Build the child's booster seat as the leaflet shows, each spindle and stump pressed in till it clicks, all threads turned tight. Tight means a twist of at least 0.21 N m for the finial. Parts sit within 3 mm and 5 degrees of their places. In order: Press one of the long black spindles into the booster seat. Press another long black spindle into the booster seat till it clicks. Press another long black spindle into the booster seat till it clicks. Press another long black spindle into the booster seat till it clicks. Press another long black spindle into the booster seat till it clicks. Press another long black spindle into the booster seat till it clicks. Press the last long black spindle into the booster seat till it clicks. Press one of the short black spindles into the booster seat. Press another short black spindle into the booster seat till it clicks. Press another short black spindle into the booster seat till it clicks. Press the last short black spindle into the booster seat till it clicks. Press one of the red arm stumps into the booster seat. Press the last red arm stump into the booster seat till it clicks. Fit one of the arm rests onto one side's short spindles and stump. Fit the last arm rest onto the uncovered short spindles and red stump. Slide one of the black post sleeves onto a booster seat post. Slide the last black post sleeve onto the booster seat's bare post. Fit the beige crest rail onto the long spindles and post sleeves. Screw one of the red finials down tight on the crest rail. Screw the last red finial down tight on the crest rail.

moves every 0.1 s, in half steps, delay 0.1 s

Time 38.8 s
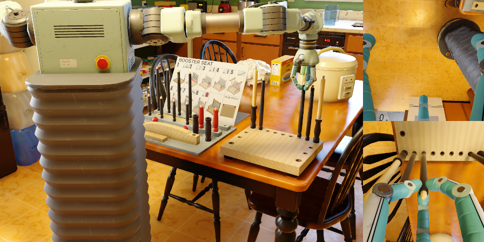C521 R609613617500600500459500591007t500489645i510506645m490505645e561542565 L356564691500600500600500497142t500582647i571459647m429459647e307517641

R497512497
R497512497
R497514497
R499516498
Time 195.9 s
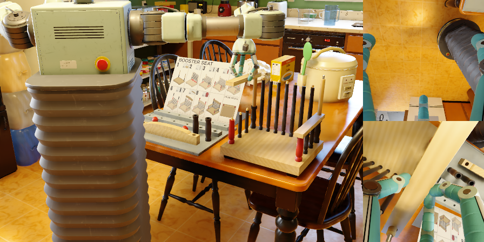C521 R551606629496598480419508558024t500471647i506514640m494514640e562546570 L355564691500600500600500497142t500582647i571459647m429459647e307518641

R497572497500500500500
R497574497
R497574497
R497574497
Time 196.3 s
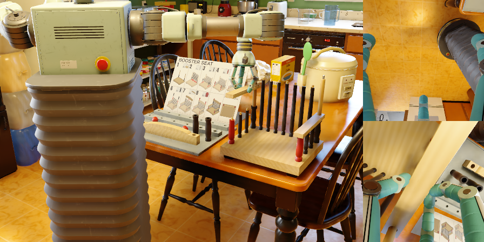C521 R551620629495598480419508558024t500471647i506514640m494514640e562548572 L356564691500600500600500497142t500582647i571459647m429459647e307518641

R497570497
R497564497
R497554497
R497540497
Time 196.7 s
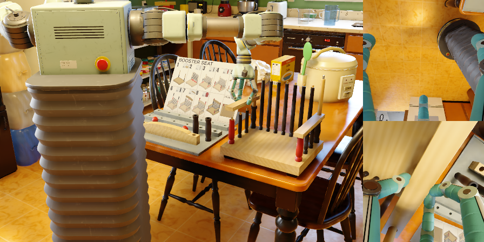C521 R551631629495598480419508558024t500471647i506514640m494514640e562549574 L356564691500600500600500497142t500582647i571459647m429459647e307518641

R497530497
R496522498
R497518497
R497512497
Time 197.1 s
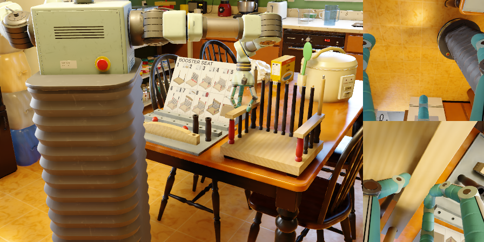C521 R551637629495598480419508558024t500471647i506514640m494514640e561550576 L356564691500600500600500497142t500582647i571459647m429459647e307518641

hold
R499500498
hold
hold
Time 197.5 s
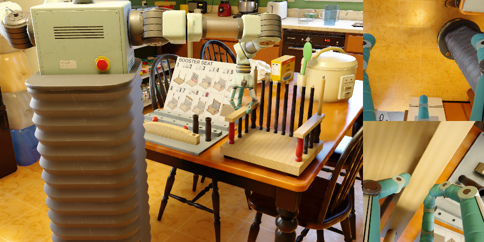C521 R551639629495598480419508558024t500471647i506514640m494514640e561551577 L355564691500600500600500497142t500582647i571459647m429459647e307518641

R499496498t500517493i492491494m508491494
R499494498t500499500i499500500m501500500
R499492498t500498500i501501500m499501500
R499492498t500498500i502501500m497501500
R499492498t500497500i503501500m497501500
R497488497t500493500i512504503m488504503
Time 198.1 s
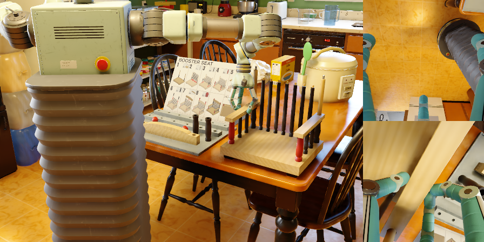C521 R551638629495598480419508558029t500468647i508516640m493516640e561551577 L356564691500600500600500497142t500582647i571459647m429459647e307518641

R497474497i517503505m482503505
R494458500t500499500i517502505m483502505
R477452507504500499500i512500503m488500503
R453458516509500498500t500505500i501496502m499496502
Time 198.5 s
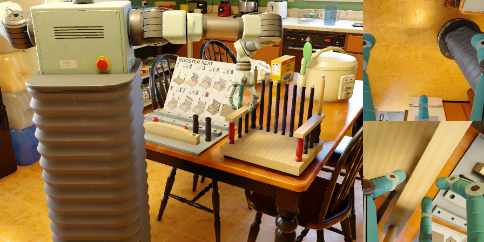C521 R551635629495598480419508558049t500462647i523518645m477518645e561550575 L356564691500600500600500497142t500582647i571459647m429459647e307518641

R420478526513500497500t500506499i499496501m501496501
R396498535515500496500t500506500i497497501
R380518541517500496500t500506500m502498500
R379534542517500496500t500503499i496498498m504498499
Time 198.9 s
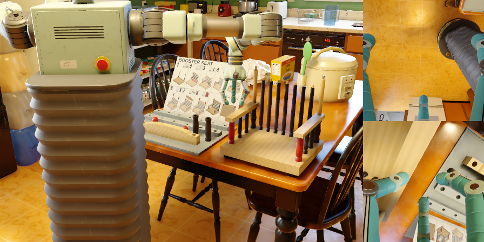C521 R541631633497599486419506559045t500468647i525515647m475515646e561550577 L356564691500600500600500497142t500582647i571459647m429459647e307518641

R388552537519500497500t500508497i488493495m512493496
R404564532519500497500t500501500i501500500m500500501
R435568519514500498500i503502501m497502501
R462560508510500499500i506503502
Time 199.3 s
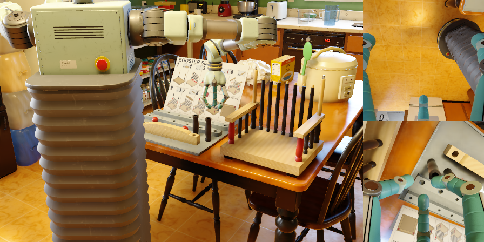C521 R521640640500600497419502559032t500474646i520512645m480511645e559557589 L355564691500600500600500497142t500582647i571459647m429459647e307518641

R486538502
R496518498
hold
hold
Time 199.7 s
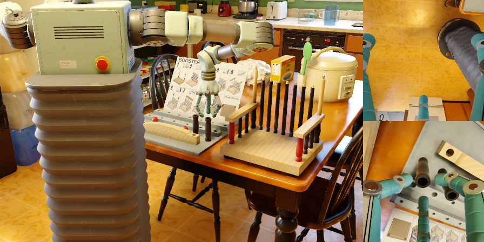C521 R518647641500600500419500559039t500472646i524514646m476514646e559559591 L355564691500600500600500497142t500582647i571459647m429459647e307518641

hold
R499510498502500499500
R499522498
R499532498
